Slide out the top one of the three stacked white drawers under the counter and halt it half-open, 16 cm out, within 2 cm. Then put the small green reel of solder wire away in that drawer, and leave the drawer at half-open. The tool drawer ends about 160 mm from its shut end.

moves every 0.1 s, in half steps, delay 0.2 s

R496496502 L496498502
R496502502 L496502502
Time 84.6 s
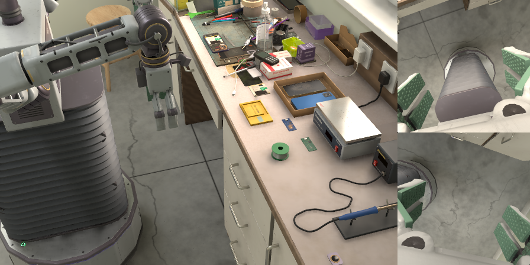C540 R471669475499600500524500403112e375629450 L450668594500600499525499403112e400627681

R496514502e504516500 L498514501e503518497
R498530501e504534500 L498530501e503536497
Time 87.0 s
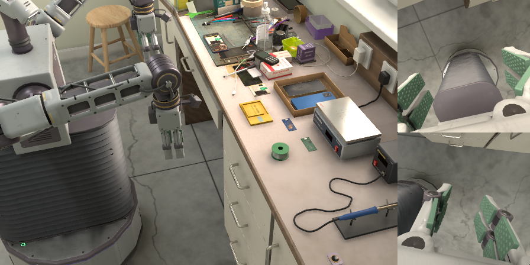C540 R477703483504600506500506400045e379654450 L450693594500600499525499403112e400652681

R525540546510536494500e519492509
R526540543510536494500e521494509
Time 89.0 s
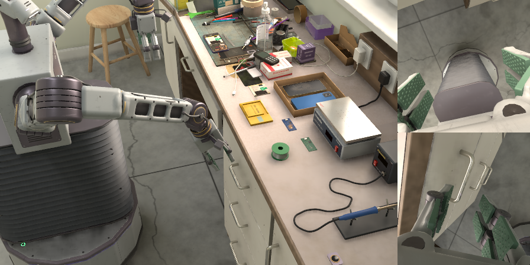C540 R510757523537592511412539474045e416652468 L450693594500600499525499403112e400652681

R507512501501504497500e518516501
Re508510499
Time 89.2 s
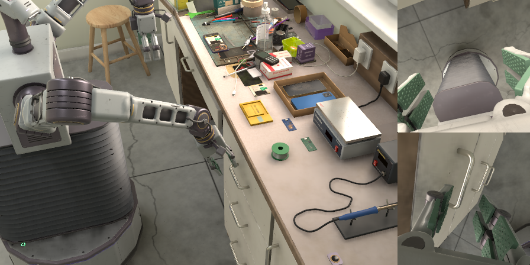C540 R512762523539592510411540477045e419654470 L450693594500600499525499403112e400652680

R498496501499500498500
hold
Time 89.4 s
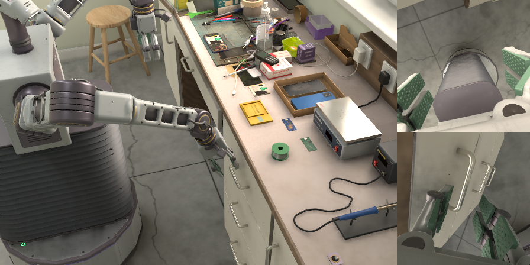C540 R512762523539592510411540478045e419654469 L450693594500600499525499403112e400652681

hold
hold
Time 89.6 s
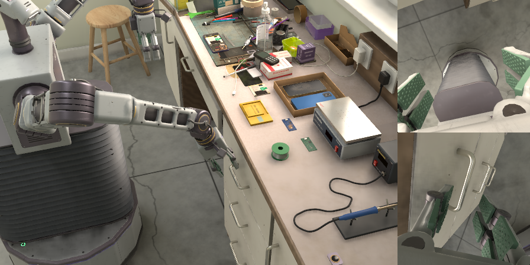C540 R512762523539591510411541478045e419654470 L450693594500600499525499403112e400652681

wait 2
R497494499
hold
R496494502
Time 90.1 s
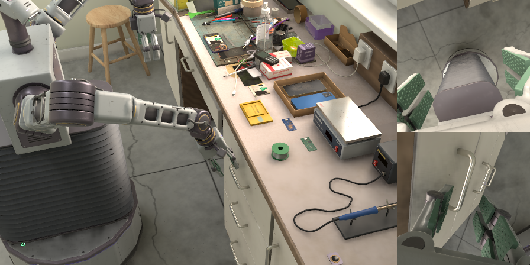C540 R512762523539591510411541478045e419654470 L450693594500600499525499403112e400652680

hold
hold
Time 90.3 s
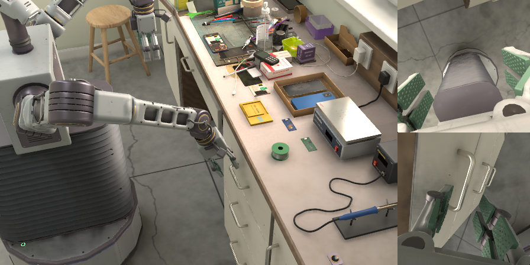C540 R512762523539591510411541478045e419654469 L450693594500600499525499403112e400652680

R505508491500500500480
R512520482
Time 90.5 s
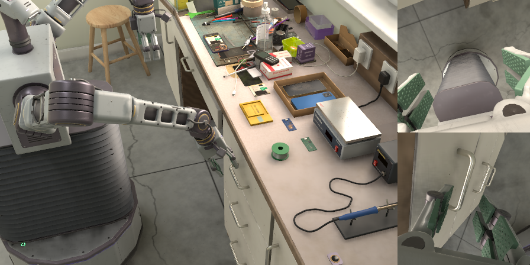C540 R512762523539591510411541478045e419654469 L450693594500600499525499403112e400652680

R518532482
R521536487
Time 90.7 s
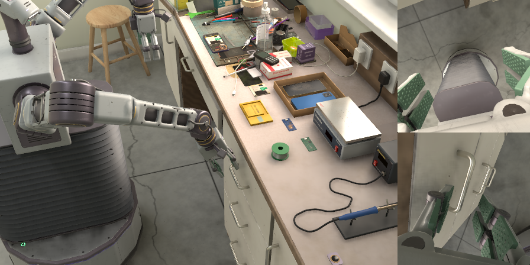C540 R513764521539591510411540478030e420656469 L450693594500600499525499403112e400652680

R517536495
R512528502499500498475
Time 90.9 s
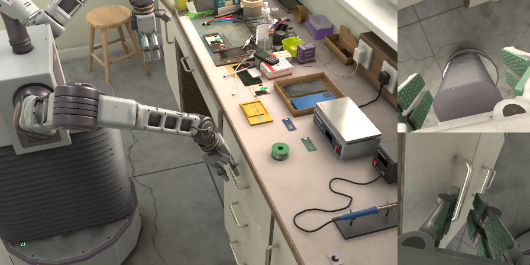C540 R515768520539592510411540478025e422658469 L450693594500600499525499403112e400652680

R506514504
R501506502500500500500
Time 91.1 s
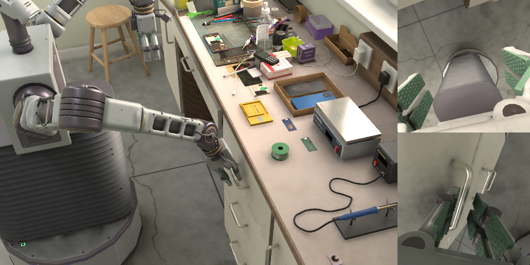C540 R517772520540591510411541478017e425659471 L450693594500600499525499403112e400652681

hold
R493506499
